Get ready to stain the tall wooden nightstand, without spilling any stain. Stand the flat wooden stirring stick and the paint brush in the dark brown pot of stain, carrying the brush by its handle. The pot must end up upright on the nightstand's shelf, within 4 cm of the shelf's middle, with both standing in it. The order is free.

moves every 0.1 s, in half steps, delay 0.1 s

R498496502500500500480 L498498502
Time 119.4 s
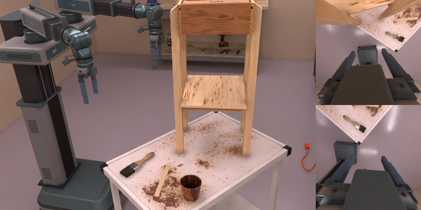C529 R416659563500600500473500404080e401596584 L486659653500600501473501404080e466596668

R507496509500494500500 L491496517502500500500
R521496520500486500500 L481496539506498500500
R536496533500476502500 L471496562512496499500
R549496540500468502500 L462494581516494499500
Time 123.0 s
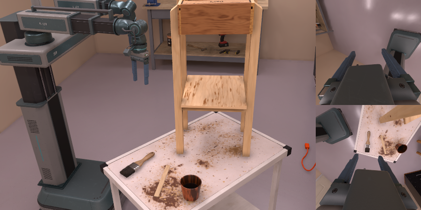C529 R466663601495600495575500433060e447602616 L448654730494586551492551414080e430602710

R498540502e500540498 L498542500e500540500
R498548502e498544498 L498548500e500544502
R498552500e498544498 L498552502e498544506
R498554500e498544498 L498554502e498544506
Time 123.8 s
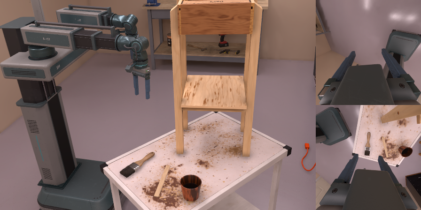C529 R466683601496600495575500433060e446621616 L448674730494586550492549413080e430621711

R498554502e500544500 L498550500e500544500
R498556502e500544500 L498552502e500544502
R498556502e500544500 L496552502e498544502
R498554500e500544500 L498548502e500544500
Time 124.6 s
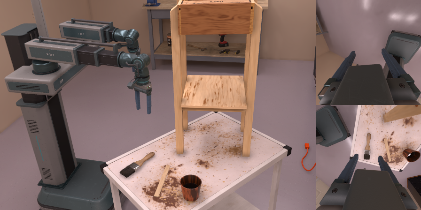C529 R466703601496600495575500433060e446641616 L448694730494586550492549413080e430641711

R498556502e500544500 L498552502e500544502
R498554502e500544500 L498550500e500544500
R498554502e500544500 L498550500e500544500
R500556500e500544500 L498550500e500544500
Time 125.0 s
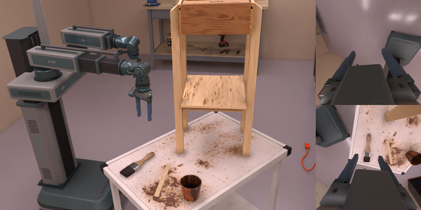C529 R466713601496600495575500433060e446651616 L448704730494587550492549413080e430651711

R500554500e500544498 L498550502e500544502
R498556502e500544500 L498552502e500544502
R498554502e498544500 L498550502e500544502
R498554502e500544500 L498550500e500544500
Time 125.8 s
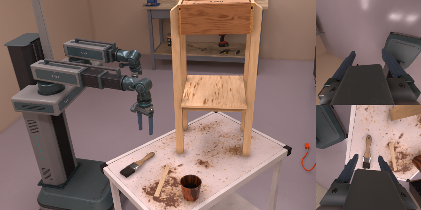C529 R466733601496600495575500433060e447671616 L448724730494586550492549413080e430671711

R498554502e500544500 L498550500e500544500
R498554502e500544500 L498550502e500544500
R498556500e500544500 L498552502e500544502
R500556500e500544500 L500552502e500544502
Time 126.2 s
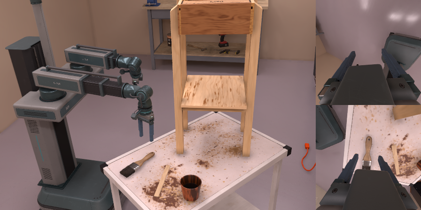C529 R466743601496600495575500433060e446681616 L448734730494586550492549413080e430681711

R500554502e500544500 L498550500e500544500
R498552502e500544500 L498546500e500544498
R498546502e500544500 L498542500e500544496
R498536500e500540500 L498534502e502540494
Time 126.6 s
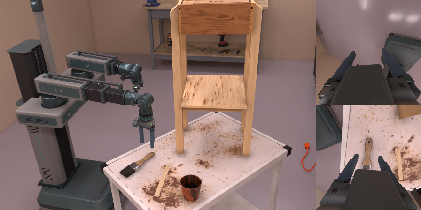C529 R466753601496600495575500433060e447691616 L448744730494586550492550414080e430691710

R498526500e500528500 L498524502e500528498
R498514502e500518500 L498514502e500518498
R500508502e500510500 L500508500e502510500
hold
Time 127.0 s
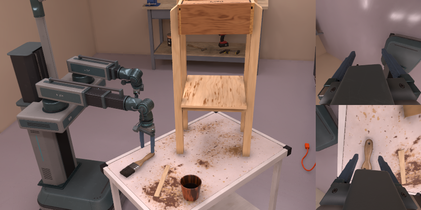C529 R466758601495600495575500433060e447696616 L448749730494586551492551414080e430696710

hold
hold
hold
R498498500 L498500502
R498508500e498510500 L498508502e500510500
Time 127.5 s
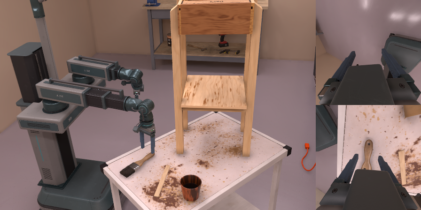C529 R466759601495600495575500433060e447696616 L448750730494586551492551414080e430696710

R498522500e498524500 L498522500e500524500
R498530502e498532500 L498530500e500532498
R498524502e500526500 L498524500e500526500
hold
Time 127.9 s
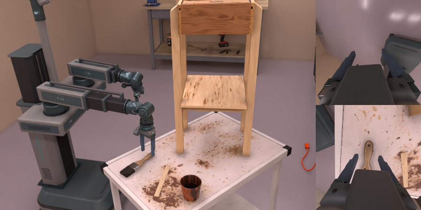C529 R466764601495600495575500433060e447701616 L448755730494586551492551414080e430701710

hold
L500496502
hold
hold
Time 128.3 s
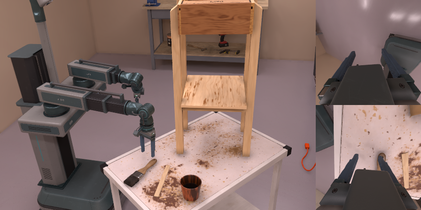C529 R466764601495600495575500433060e447702616 L448755730494586551492551414080e430702710

hold
hold
R504498478500498500500
R509498457500494500500
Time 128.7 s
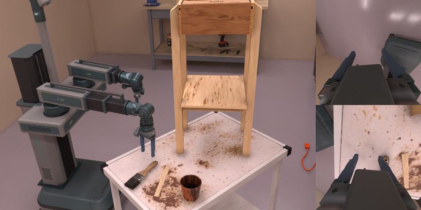C529 R467764600495600495575500434060e447702614 L448755730494586551492551414080e430702710

R513498435500490500500 L498498500
R516498425500490498500
R513498431500490498500
R510498449498492500500
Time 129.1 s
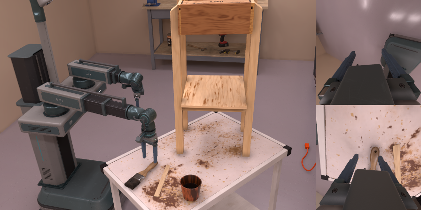C529 R470764585496600495580500439060e451702601 L448755730494586551492551414080e430702710

R506496474
hold
hold
hold
hold
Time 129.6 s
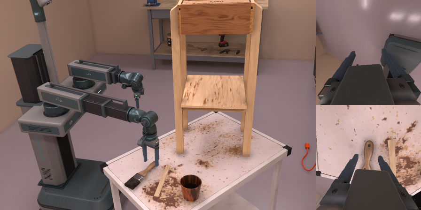C529 R471764582496600494580500441060e452702599 L448755730494586551492551414080e430702710

R498498500
hold
R498500500 L498500502
R498502502 L498502502
R498502502 L498504502
R500504502 L498504500
R500504500 L500506500
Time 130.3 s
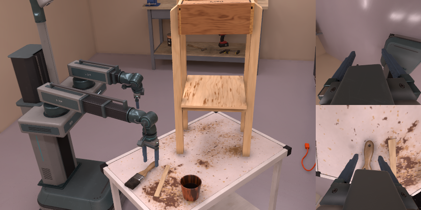C529 R471765582496600494580500441060e452703599 L448756730494586551492551414080e430703710

R498506500 L500506500
R498506502 L498506502
R498506502 L498508502
R498506502 L498508502
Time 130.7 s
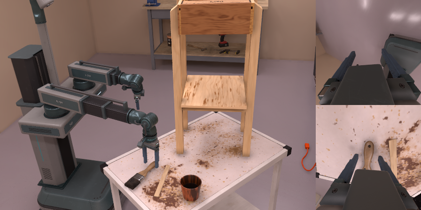C529 R471767582496600494580500441060e452705599 L448758730494586551492551414080e430705710

R498506500 L498508500
R500506500 L498506500
R500504500 L500506502
R498504502 L500504502
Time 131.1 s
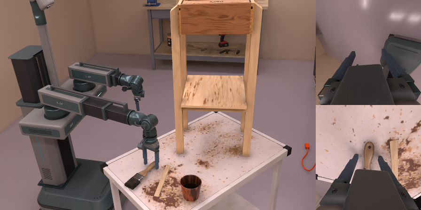C529 R471769581496600494580500441060e452707599 L448760730494586551492551414080e430707710

R498502502 L498502502
L498502500
hold
R498498502
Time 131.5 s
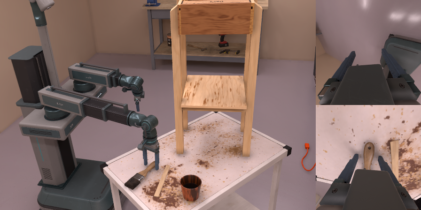C529 R471770582496600494580500441060e452707599 L448761730494586551492551414080e430707710

hold
L498498502
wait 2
R500498500500500500460
R500498500500500500460
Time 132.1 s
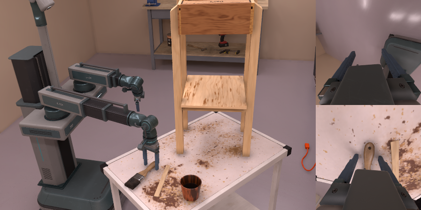C529 R471770582496600494580500441060e452707599 L448761730494586551492551414080e430707710

R498498500500500500460
hold
R498498502500500500460
R500498502500500500464
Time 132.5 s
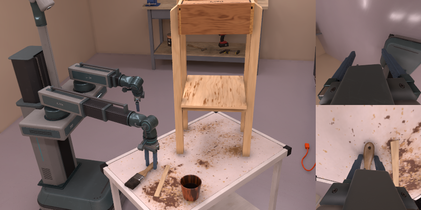C529 R471770582496600494580500441030e452707599 L448761730494586551492551414080e430707710

hold
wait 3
R498494500 L498494500
R498484500e498488500 L498486500e500488500
R498470502e498474500 L500470502e500474500
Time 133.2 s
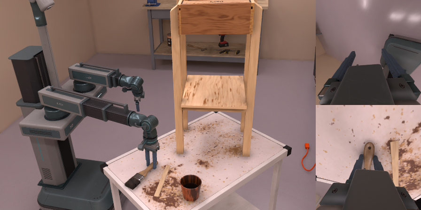C529 R471770582496600494580500441029e452706599 L448761730494586551492551414080e430706710

R498454502e500462500 L500456502e502462498
R498442502e500456502 L498444502e502456494
R498438500e500454502 L498438502e501454492
R498438500e500456500 L498442500e502456494
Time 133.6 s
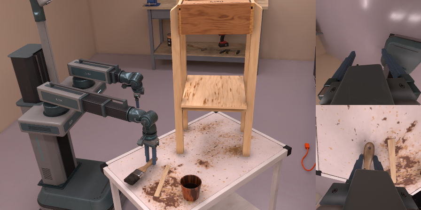C529 R471761582496600494580500441029e452697599 L448752730494585552492552415080e430697709

R500438502e500456500 L498444500e500456498
R500440502e500456500 L498446502e500456500
R498440502e500456500 L498446502e500456500
R498438500e498456500 L498444502e502456498
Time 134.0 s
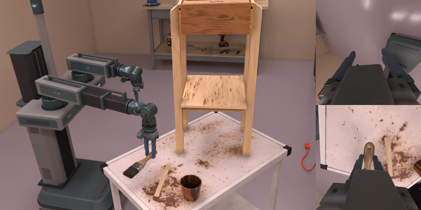C529 R471751582496600494580500441029e452687599 L448742730494585553492552415080e430687709

R498442500e498456500 L500448502e500456500
R498452502e498456498 L500458502e500456506
R498470502e498474500 L498476502e500474506
hold
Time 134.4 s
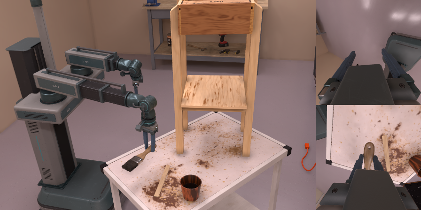C529 R471742582496600494580500441029e452678599 L448733730494586551492551414080e430678710

hold
hold
hold
R510498495506502494500
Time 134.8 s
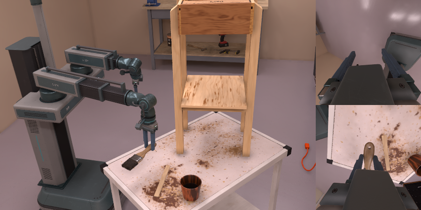C529 R471742582496600494580500441029e452679599 L448733730494586551492551414080e430679710

R525498486513506487500
R538496477520508479500
R544490473524510476500
R548486470526512476500
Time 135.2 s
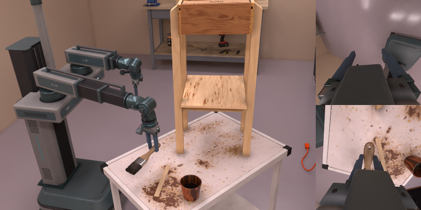C529 R478741577509599508577498436029e452679587 L448733730494586551492551414080e430679710

R550480470526512476500
R548474470524510474500
R546470469524510474500
R546464471524512474500
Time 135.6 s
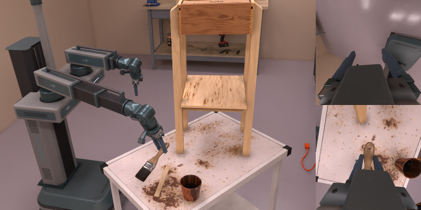C529 R489737570529592525571497430029e452679571 L448733730494586551492551414080e430679710

R548460472526512474500
R544456471526510476500
R544452471526510476500
R544448471526512474500
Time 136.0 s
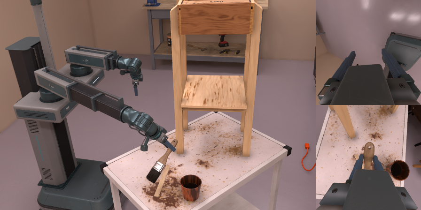C529 R499729564547579539564499424029e452679558 L448733730494586551492551414080e430679710

R542444471526512476500
R542440469526512476500
R545436465526510476500
R547432459524510474500
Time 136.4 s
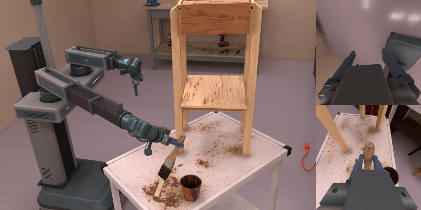C529 R509717556564560548558503419029e452679546 L448733730494586551492551414080e430679710

R554432452524512474500
R563442441518514477500
R569456435508514481500
R561476442497512488500
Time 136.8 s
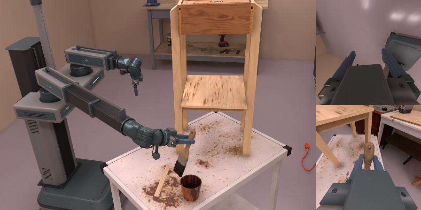C529 R523706544577543548551505414029e458679533 L448733730494586551492551414080e430679710

R545492457492508493500
R524498478494504498500
R508498495496502500500
hold
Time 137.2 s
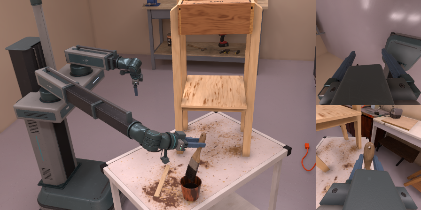C529 R529706538580542543548500412029e463679530 L448733730494586551492551414080e430679710

R498496502
hold
hold
R498498502 L500502502
R498512502e500516500 L498514502e502516498
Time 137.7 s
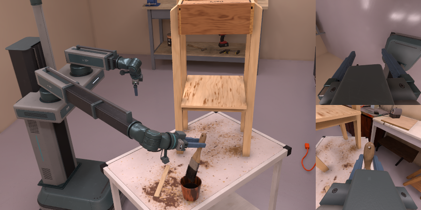C529 R529706538580542543548500412029e463679530 L448733730494586551492551414080e430679710

R498528502e500532500 L498532502e500532500
R498544502e502542500 L498546500e500542502
R498552502e504546500 L500554500e500546504
R500552502e504544502 L500556502e500544506
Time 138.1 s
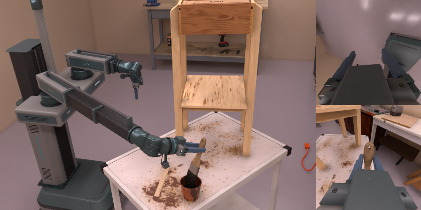C529 R529715538579543543548500412029e463687530 L448742730494586550492550414080e430687710

R500548502e502544500 L498552504e500544504
R498536502e498544500 L498542502e502544496
R498520502e496532498 L498524502e503532492
hold
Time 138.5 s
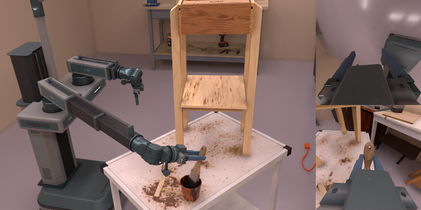C529 R529724538580542543548500412029e463696530 L448750730494586551492551414080e430696710

hold
L500496502
R498494502
hold
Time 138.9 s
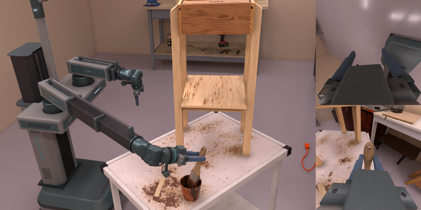C529 R529723538580542543548500412029e463696530 L448750730494586551492551414080e430696710

R506512506495500508500
R517540513490500521517
R519542513488500521500
R509520509493500512500
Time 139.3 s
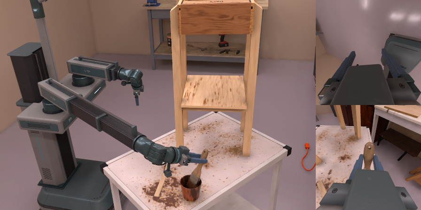C529 R532730539575552541548500412029e468696533 L448750730494586551492551414080e430696710

hold
hold
R498496500
hold
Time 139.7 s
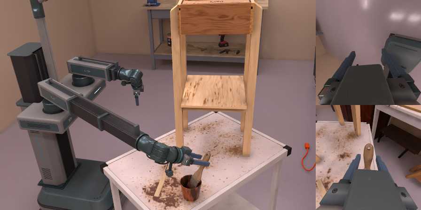C529 R532731539574554540548500412046e469696533 L448750730494586551492551414080e430696710

R482498497498498500500
R457502489496496502500
R433514489490490505500
R418528502479482508497
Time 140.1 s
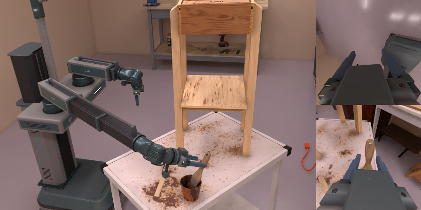C529 R524732537572557541551498414046e463696531 L448750730494586551492551414080e430696710

R419538516475478514500
R430542529475478516500
R445544538475478518500
R455544543474478520500
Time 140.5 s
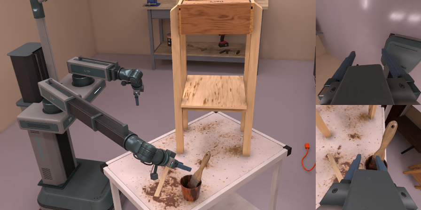C529 R509741543558571539565489425043e456696537 L448750730494586551492551414080e430696710

R459542543474478520500
R463538543474478520500
R465536543474478522500
R467532542476478522500
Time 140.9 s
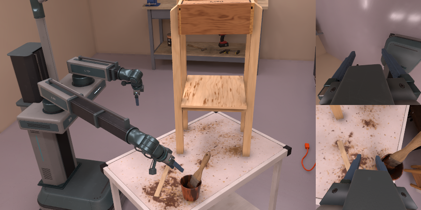C529 R501750551540586532578487439043e458696549 L448750730494586551492551414080e430696710

R471528540476480522500
R471526538474480520500
R469522538474478520500
R469516536474478522500
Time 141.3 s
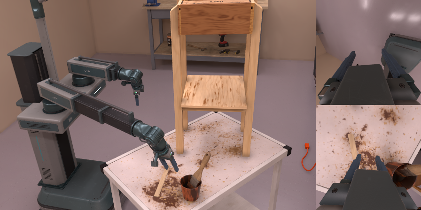C529 R495757560521596520588490454043e462696564 L448750730494586551492551414080e430696710

R471514532476480522500
R471508532476480520500
R474504528479482518500
R478500522481484515500
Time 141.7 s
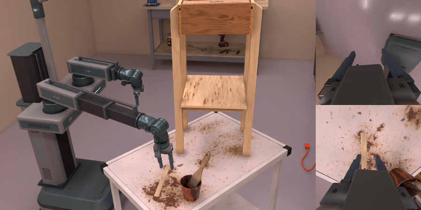C529 R489759566504600505595497469043e466696578 L448750730494586551492551414080e430696710

R489498515489490509500
R495498508496496504500 L498498500
hold
R498496500
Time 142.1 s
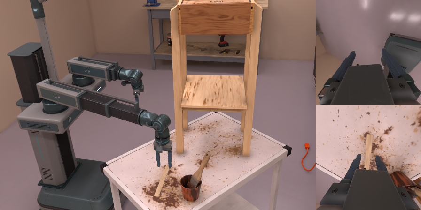C529 R487759568500600500596500473043e467697582 L448750730494586551492551414080e430697710

hold
R498502500 L500502502
R500514502e500518500 L500516502e500518500
R500530502e502534500 L498532502e500534500
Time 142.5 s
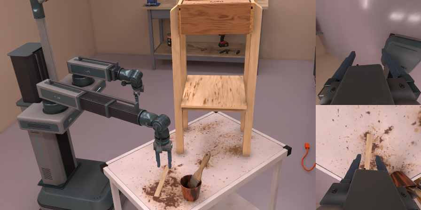C529 R487761568500600500596500473043e467698582 L448752730494586551492551414080e430698710

R500536502e500540500 L498538500e500540500
R498530500e500534500 L498532500e500534498
R498514500e500518500 L498516502e500518500
L498502502
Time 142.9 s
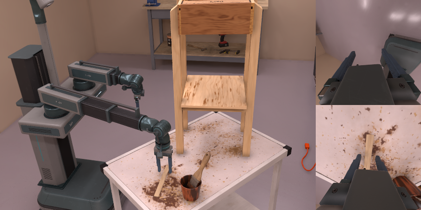C529 R487768568500600500596500473043e467705582 L448759730494586551492551414080e430705710

hold
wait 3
R500498502
R500500502 L500500502
R498502502 L500504502
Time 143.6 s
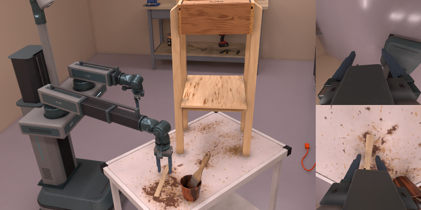C529 R488768568500600500596500473043e467705582 L448759730494586551492551414080e430705710

R498504500 L498504500
R498504500 L498504500
R500504502 L498506502
R500506502 L500508502
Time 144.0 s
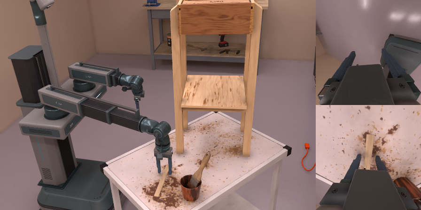C529 R487769568500600500596500473043e467706582 L448760730494586551492551414080e430706710

R498506502 L498508502
R498506500 L498506500
R498506500 L498506500
R500506500 L500506502
